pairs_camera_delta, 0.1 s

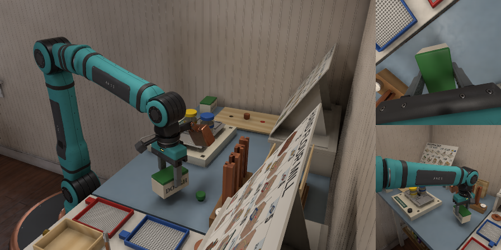R -54 158 920, 2 90 44, -68 -31 67, 58. Base. Camera 616, -2 -90 -44

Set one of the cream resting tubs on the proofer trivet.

position x=+1 y=-9 z=-4 grip=-10
